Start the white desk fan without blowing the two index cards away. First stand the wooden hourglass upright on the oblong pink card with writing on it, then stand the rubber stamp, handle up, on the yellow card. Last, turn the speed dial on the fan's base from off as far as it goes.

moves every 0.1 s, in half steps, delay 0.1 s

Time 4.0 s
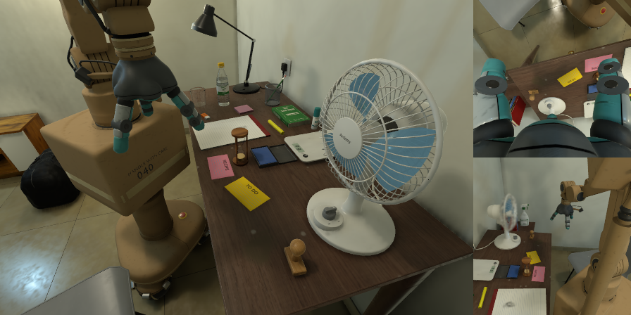C536 R460552346500600500550500587133t500420620i570540620m430540620e400455422

hold
R505502508500502500500t500504500i497498500m503498500
R511508519500506500500t500507500i494496500m506496500
R523518538500514500500t500510500i491495500m509495500
R536528559500522500500t500511499i491495499m509495499
R546536575500526500500t500511499i491495499m509495499
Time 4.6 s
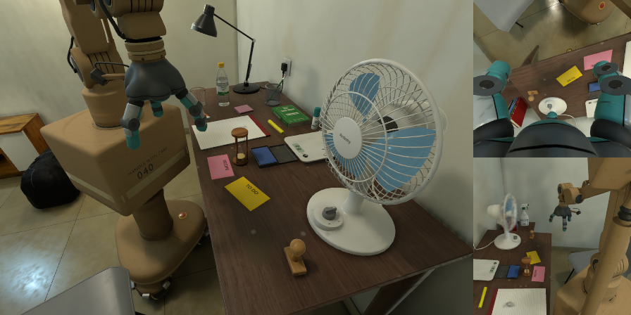C536 R463555351500600500556500583122t500428620i562536620m438536620e400455423

R550540583500528500500t500511499i491495499m509495499
R552540584502530500500t500511500i491495500m509495500
R552540586502532500500t500511500i490494500m510494500
R552540586500532498500i490494500m510494500
R552540586500530498500t500507500i492495500m508495500
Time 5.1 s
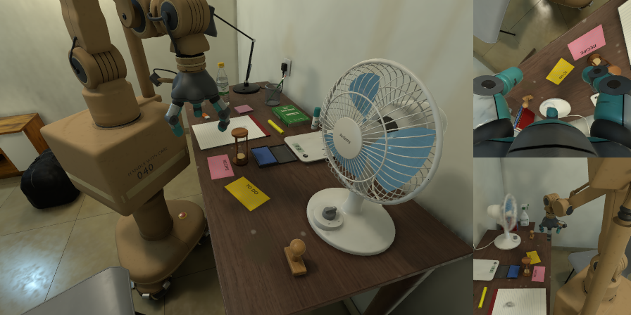C536 R477566374499600499577501564091t500445619i549528620m451528620e404456423

R552540586502530500500t500501500i499500500m501500500
R552542586502530500500t500503500i499499500m501499500
R552542584502530500500t500504500i495497500m505497500
R552540584502530498500t500511498i486492497m514492497
R548536579502528498500t500501500i498499500m502499500
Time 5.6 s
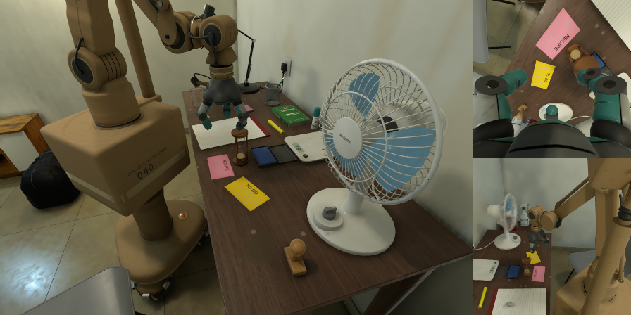C536 R490577397500600499592501540078t500451619i543525620m457525620e415458423

R541532567502524500500i502501500m498501500
R530522548502518500500i506503501m494503501
R518512527
R507504510500504500500
hold
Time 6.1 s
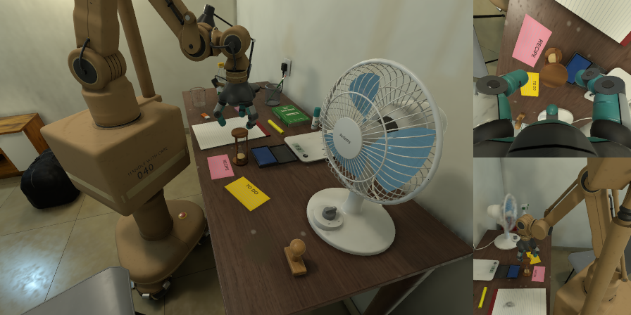C536 R499584410500600500597500525077t500451619i542524619m458524619e425461425

R500500500
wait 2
R500504500t500504500i497498500m503498500
R500512500t500505500i496498500m504498500
R500522500i496498500m504498500
R502534500t500501500
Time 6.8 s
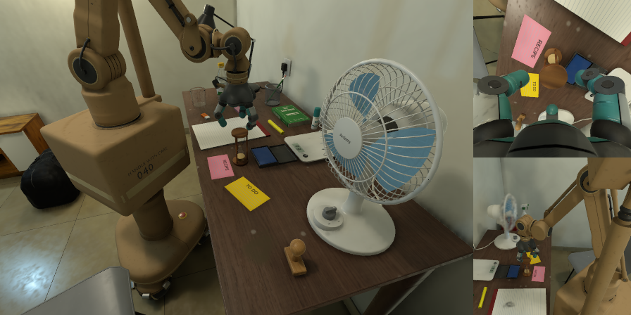C536 R499585410500600500597500524073t500453619i541524620m459524620e427462425

R502538500t500504500i494497499m506497499
R502538500t500501500i499500500m501500500
R502528500t500503499i496498499m504498499
R502516500t500501500i499500500m501500500
R500506500t500504500i496498500m504498500
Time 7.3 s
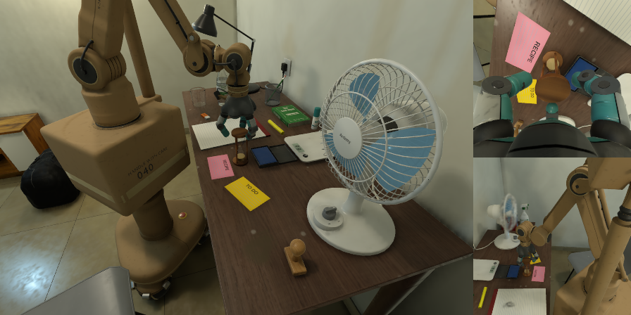C536 R499594410500600500597500524065t500457619i537521619m463521619e435466423

hold
Rt500502500i499499500m501499500
Rt500502499i497498499m503498499
Rt500501500i499500500m501500500
Rt500504501i496498501m504498501
Rt500507501
Rt500504500i496498500m504498500
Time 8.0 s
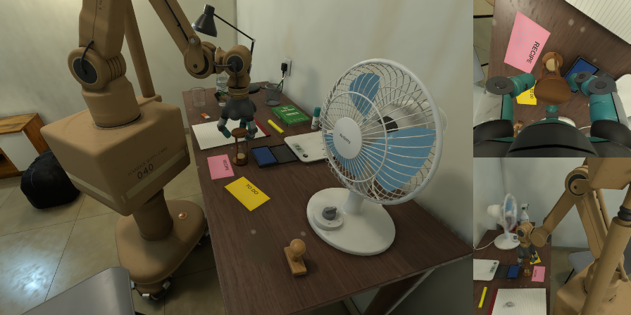C536 R499595410500600500597500524055t500462619i533519619m467519619e436467423

Rt500501499i498499499m502499499
Rt500503498i494497497m506497497
Rt500507497i490495495m510495495
R498496500t500508497i489494495m511494495
R498482500
R500468500
